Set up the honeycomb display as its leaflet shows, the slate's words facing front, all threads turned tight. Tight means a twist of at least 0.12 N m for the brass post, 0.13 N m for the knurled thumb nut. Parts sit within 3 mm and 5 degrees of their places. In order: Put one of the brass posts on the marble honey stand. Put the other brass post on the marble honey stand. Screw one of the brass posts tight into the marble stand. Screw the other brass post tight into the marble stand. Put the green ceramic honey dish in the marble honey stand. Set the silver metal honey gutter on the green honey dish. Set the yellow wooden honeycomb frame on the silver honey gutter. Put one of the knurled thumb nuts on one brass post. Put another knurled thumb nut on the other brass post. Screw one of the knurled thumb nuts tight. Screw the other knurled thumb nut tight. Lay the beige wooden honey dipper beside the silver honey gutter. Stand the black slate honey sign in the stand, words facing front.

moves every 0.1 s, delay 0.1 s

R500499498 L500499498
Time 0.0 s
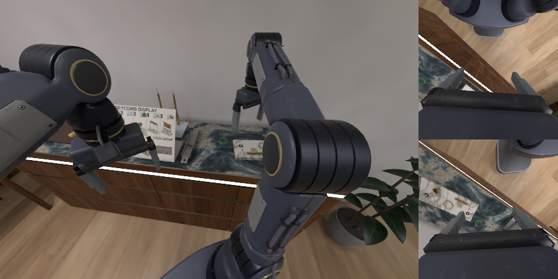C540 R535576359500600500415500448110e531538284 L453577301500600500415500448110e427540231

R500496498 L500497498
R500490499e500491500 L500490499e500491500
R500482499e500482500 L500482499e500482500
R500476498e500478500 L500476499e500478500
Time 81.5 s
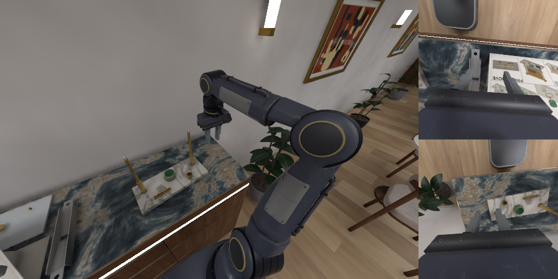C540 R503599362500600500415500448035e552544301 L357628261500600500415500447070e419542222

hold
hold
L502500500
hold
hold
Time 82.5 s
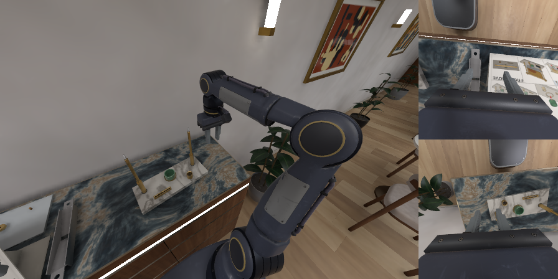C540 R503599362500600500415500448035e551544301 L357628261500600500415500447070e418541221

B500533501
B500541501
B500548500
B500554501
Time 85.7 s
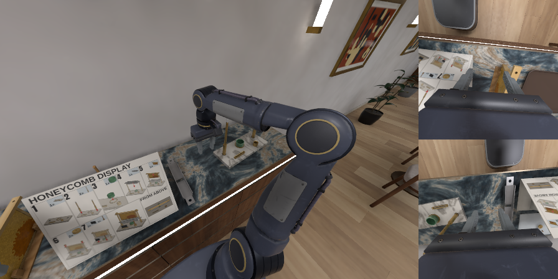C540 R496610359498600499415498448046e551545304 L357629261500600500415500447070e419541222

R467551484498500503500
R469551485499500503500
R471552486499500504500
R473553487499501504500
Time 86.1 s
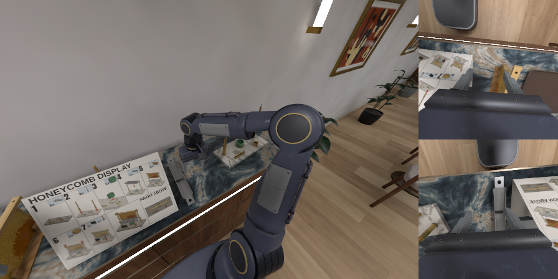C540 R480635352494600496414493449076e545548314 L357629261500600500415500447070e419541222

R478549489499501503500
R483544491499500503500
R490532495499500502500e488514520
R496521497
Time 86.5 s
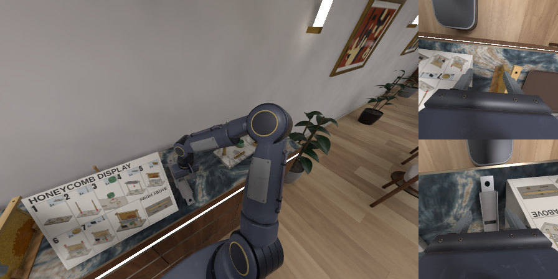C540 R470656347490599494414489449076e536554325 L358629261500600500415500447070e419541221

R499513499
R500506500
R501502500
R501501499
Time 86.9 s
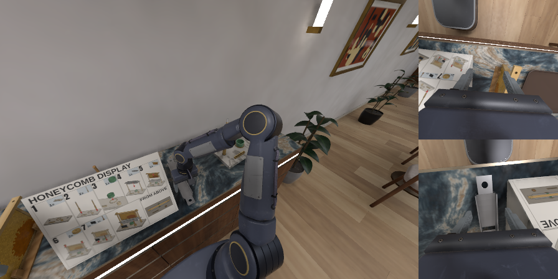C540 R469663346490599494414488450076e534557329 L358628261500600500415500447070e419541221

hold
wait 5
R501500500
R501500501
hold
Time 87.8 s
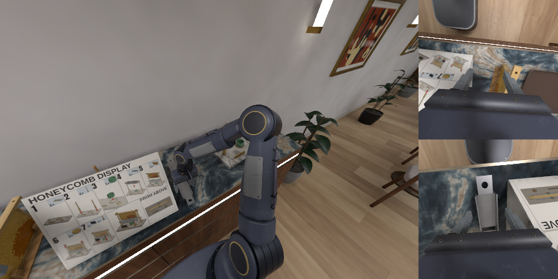C540 R469663346490599494414488450076e534557330 L358628261500600500415500447070e419541221

hold
hold
R497505506
R492512513
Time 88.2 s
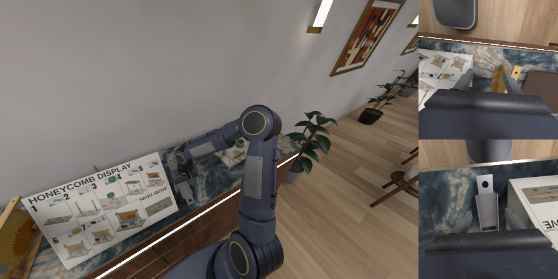C540 R469663347490599494414488450076e534557330 L358628261500600500415500447070e419541221

R487516520501500499500
R485515524502500498500
R485512525503500496500
R487509525504500494500
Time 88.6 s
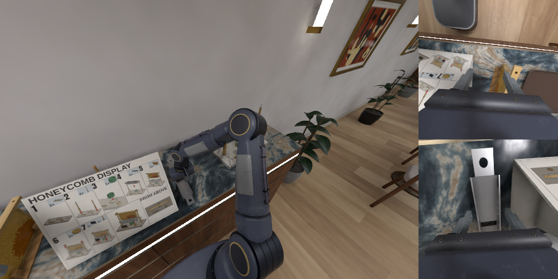C540 R463670356492600495414491449076e527563336 L358628261500600500415500447070e419541221

R489506522504500494500
R491504517503501496500
R495502510502500498500
R499500503501500499500
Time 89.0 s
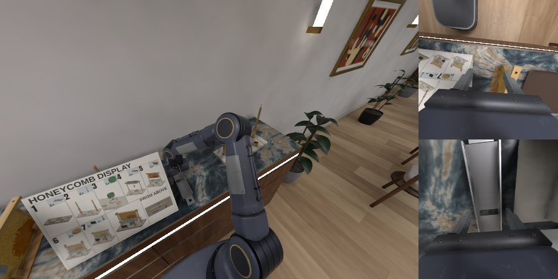C540 R458672365500600499414499450076e518568339 L358628261500600500415500447070e420541221

hold
hold
R501500499500500500464 L501499500500500500484
hold
hold
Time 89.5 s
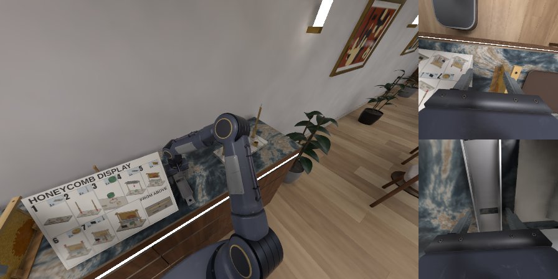C540 R458673365500600500414500450076e517569340 L358628261500600500415500447070e420541221

hold
hold
hold
R501497500 L500500499
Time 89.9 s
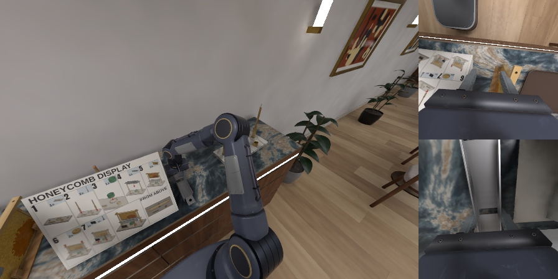C540 R458673365500600500414500450052e517569340 L358628261500600500415500447054e420541221

R502488501500498500500 L491500500500501500500
R504475503500494500500 L480501502500502500500
R508461508500486500500 L468501505500504500500
R511452513500478500500e523489494 L459501507500505500500
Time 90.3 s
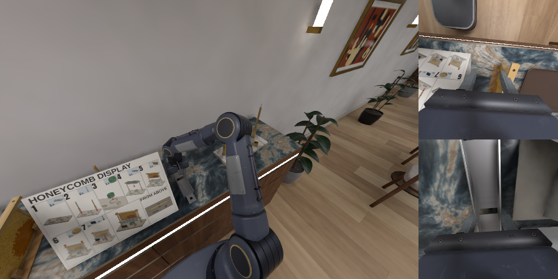C540 R459668366500600500416500446052e519567338 L353629262500600500414500449054e418542227

R512446516500474500500e523491494 L457504507500505500500
R511441518500471500500 L460509508500505501500
R508439517500471500500 L473513505
R504438517500471500500 L486514503501502501500
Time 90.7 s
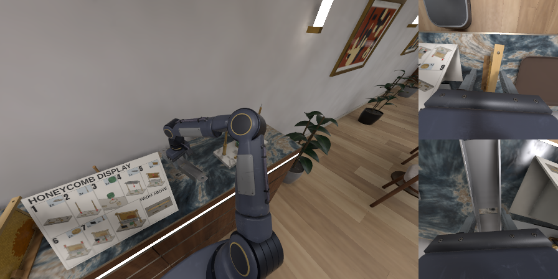C540 R463646372500600500442500419052e528562335 L335631265501600500411500455054e407549243

R498436515500471500500 L494511501
R491438511500471500500 L498507500
R484441503501470500500 L501504500
R480446494501470500500
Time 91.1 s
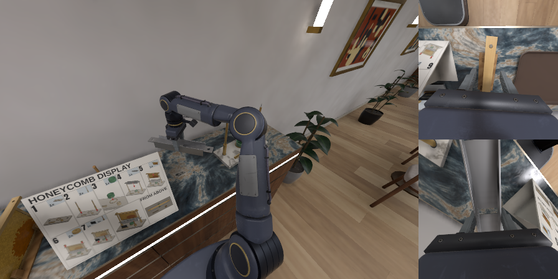C540 R462619379500600499481499402052e527561334 L331636266500600500410500457054e403552246

R479453482500470500500 L501500499
R481461472500470500500
R487470465500471500500 L501500499
R492476462500472500500e500493492
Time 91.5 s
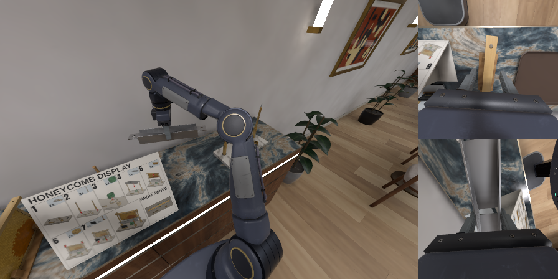C540 R454599372500600500526500403052e518560332 L331637266500600500410500457054e403552246

R497482466500476500500
R500487473500481500500
R501493485500490501500
hold
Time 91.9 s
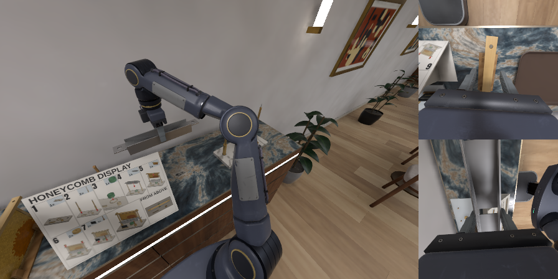C540 R451591359501600500558500419052e519557328 L331637266500600501410500457054e403553246

R502499500499500500500
hold
R501499499
L500500501
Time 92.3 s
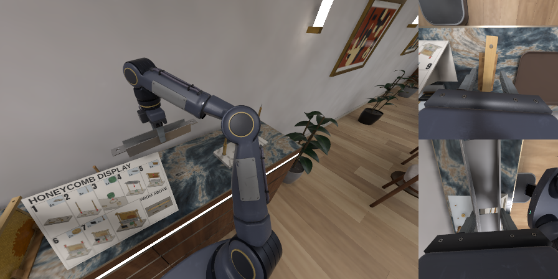C540 R451591358500600500561500420052e520557328 L331637266500600500410500457054e403553246

L496505511
L490510522500501500500
L486512531
L485510533
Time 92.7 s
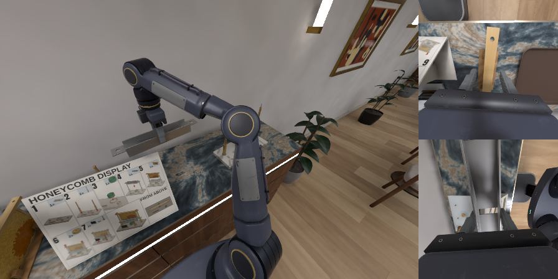C540 R451591358500600500561500420052e519557328 L330639270500600501410500457054e400556250

L486507532
L489504525
L495502515
L499500505
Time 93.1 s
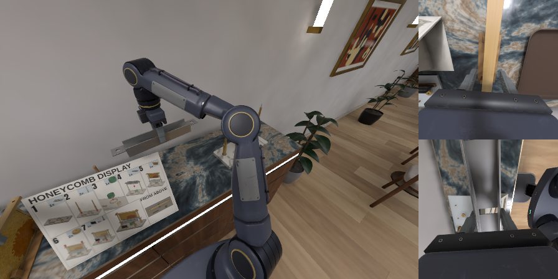C540 R451591357500600500560500420052e520557328 L323643284500600500409500457054e395564258

hold
hold
hold
hold
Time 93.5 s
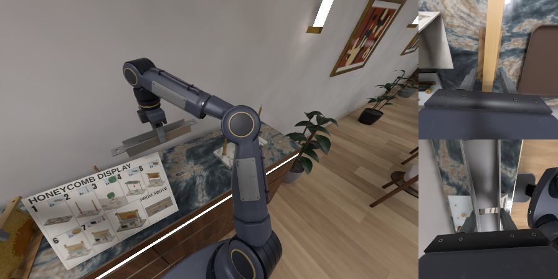C540 R451591357500600500560500420052e520557328 L322643285500600500409500457054e394565259

L501498499
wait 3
L501499499500500500460
L501499499500500500460
L501499499500500500460
hold
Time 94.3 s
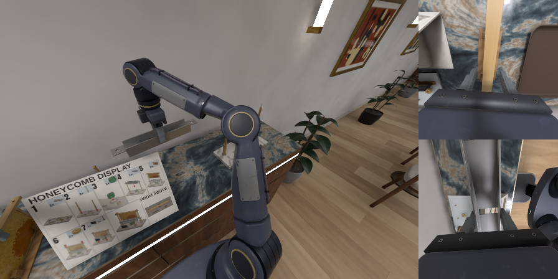C540 R451591357500600500560500420052e520557328 L322643285500600500410500457054e394565259

L501499500500500500466
hold
hold
hold
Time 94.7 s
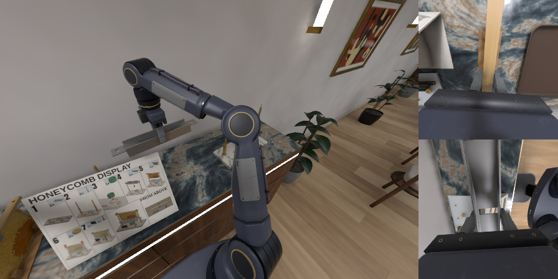C540 R451591357500600500560500420052e520557328 L322643285500600500409500457024e394565259

R504499495 L502493499
R508499488 L502483499
R511498483 L501473498
R513497483 L502468497500501501500e504496499
R510498487 L504463491500504501500e506492495
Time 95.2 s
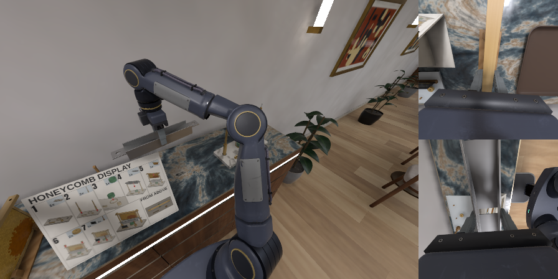C540 R454591353500600500560500420052e524555326 L322638285501600500409501457024e395564258

L506458482500509500500e507486486
R502499498 L508455473500512500500
L511450468501515500500
L516448468501517501500
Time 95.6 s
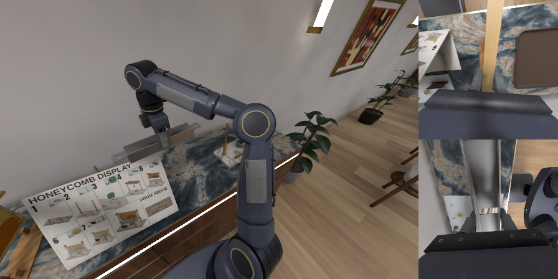C540 R456591350500600500560500420052e527553324 L324622278500600500405500468024e398558252

L520446470500518501500
L526446473500519500500
L530448478500520500500
L537449484500522500500
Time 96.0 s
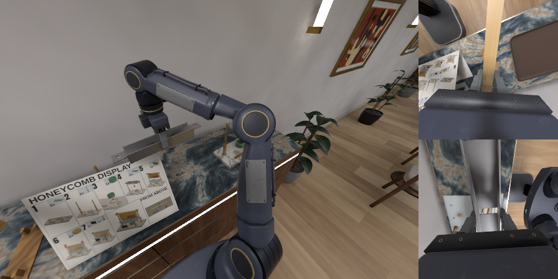C540 R455591350500600500560500420052e527553325 L331601265500600500400500494024e405549240

L543454492501523500500
L548460502501525500500
L552467513501526500500
L553477526500527500500
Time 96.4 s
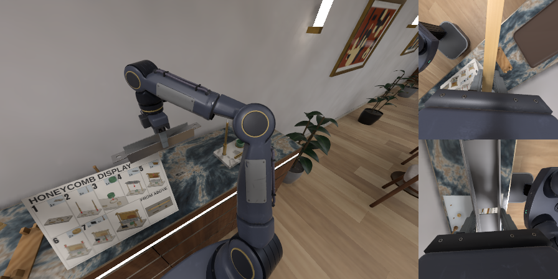C540 R455591351500600500560500420052e526553325 L348582261500600500404500528024e415543226

L550486535500526499500
L545493540500525499500
L539499543501524500500
L532502540501521500500
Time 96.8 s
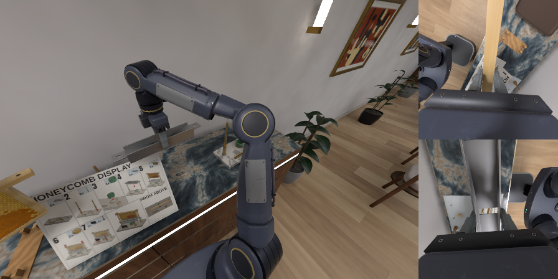C540 R455591351500600500560500420052e526553325 L368576274500600499422500562024e419542220

L522502530500515500500e504499519
L512501519500509500500
hold
L502497501
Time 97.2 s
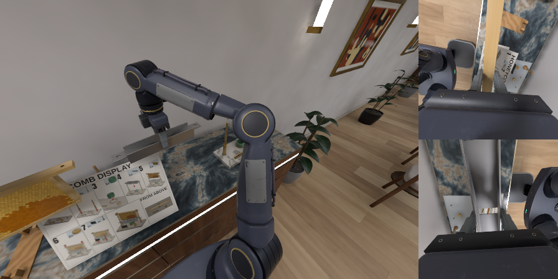C540 R455591350500600500560500420052e526553324 L377578287500600500439500579024e421541225

hold
hold
hold
hold
B500496500
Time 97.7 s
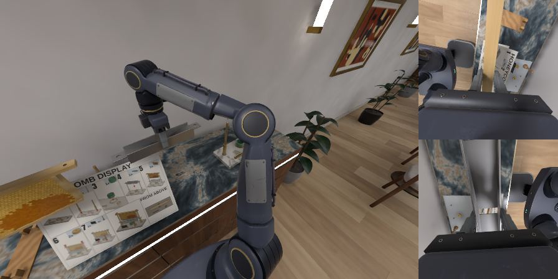C540 R455591350500600500560500420052e526553324 L378578288500600500439500580024e421541226

B500490500
B500483500
B500475500
L503497500 B500468500
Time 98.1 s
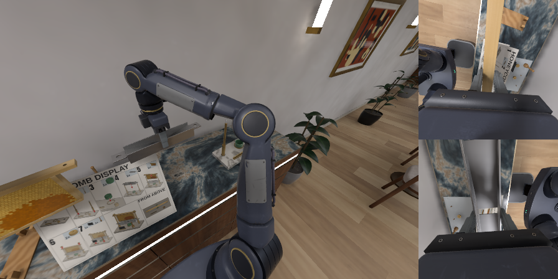C540 R456591351500600500560500420052e527553325 L378578288500600500439500579024e421541226

B500461500
B500455499
B500449499
B500443500
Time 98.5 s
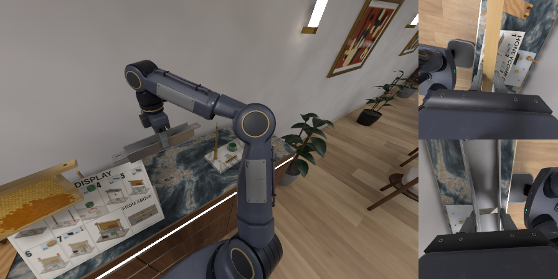C540 R456591351500600500560500420052e527553325 L378578288500600500439500580024e421541226

B500440500
B499436500
B499431499
B500430499
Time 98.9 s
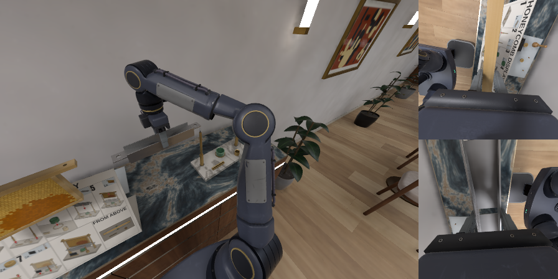C540 R455591350500600500560500420052e527553325 L378578288500600500439500579024e421541226

B500428499
B500426500
B500426500
B500428499
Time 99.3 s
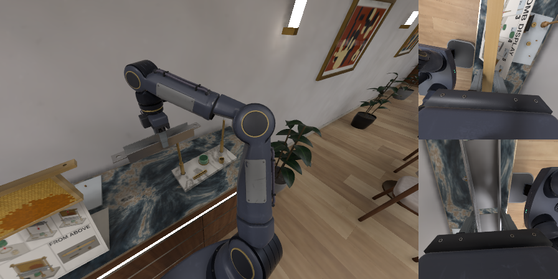C540 R455591350500600500560500420052e526553325 L377578288500600500439500579024e421541226

B500428499
B500430500
B500431500
B499435499
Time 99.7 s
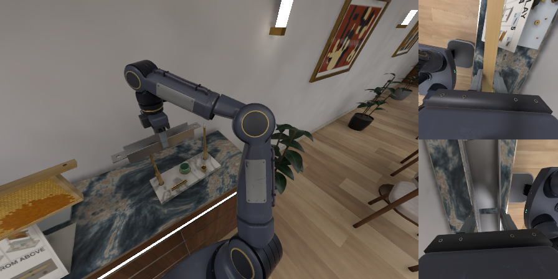C540 R455591350500600500560500420052e529553326 L377578288500600500439500579024e424541228

B499440499
B500445500
B500450500
B500456500
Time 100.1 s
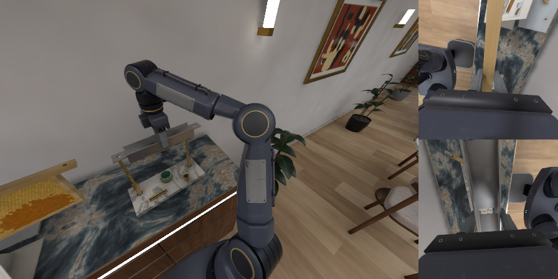C540 R455591350500600500560500420052e526553324 L377578288500600500439500579024e420541226

B500462500
B500470500
B500477500
B500484500
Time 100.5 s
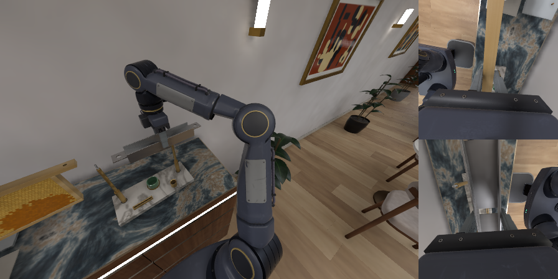C540 R455591350500600499560500420052e525553324 L377578288500600500439500579024e420541226

B500491500
hold
hold
hold
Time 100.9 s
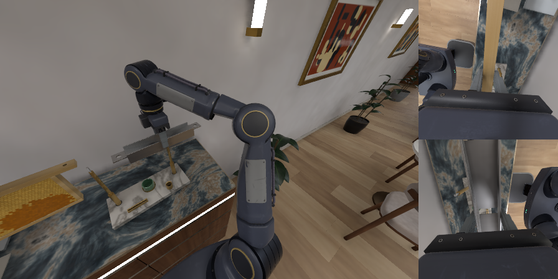C540 R455591350500600500560500420052e526553324 L377578288500600500439500579024e420541226

hold
hold
R494506506
R487512513
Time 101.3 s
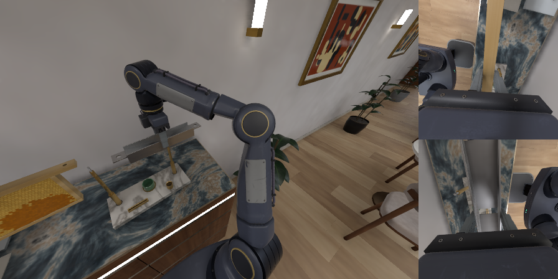C540 R455591350500600500560500420052e526553324 L377578288500600500439500579024e421541226

R487512513
R491507508
R496504504
R499501502
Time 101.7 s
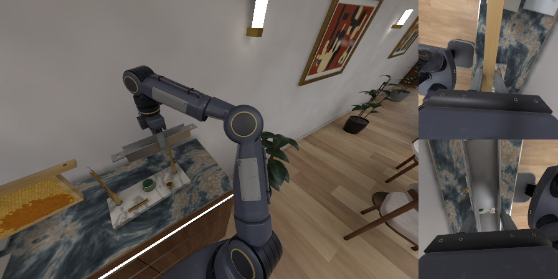C540 R450596355500600499560499420052e521556328 L377578288500600500439500579024e421541226

hold
R500499500
hold
hold
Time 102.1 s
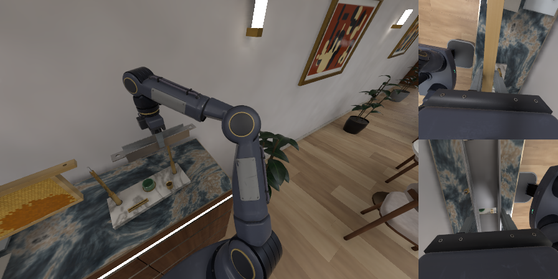C540 R449596356500600500560500420052e520557328 L378578288500600500439500579024e421541226

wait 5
R502499499
hold
hold
R502498499
hold
R499499499
R488499497
R475499495
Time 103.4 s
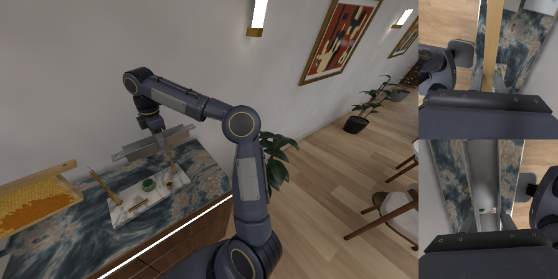C540 R449596356500600500560500420052e520557328 L377578288500600500439500579024e421541226

R463499493
R455500492
R454501492
R458504492
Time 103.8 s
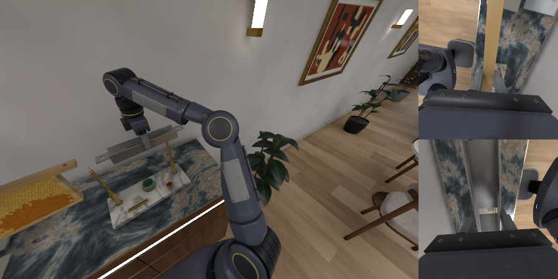C540 R434597354500600499560499420052e504562328 L377578288500600500439500579024e421541226

R472514494
R489524497
R500525500
R502520500
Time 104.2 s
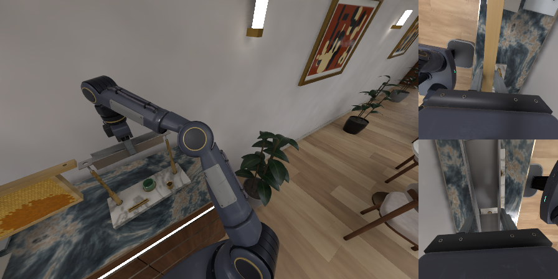C540 R422603352501600500560499420052e492567327 L378578288500600500439500579024e421541226

R502513499
R501508499
R502506499
R502506499
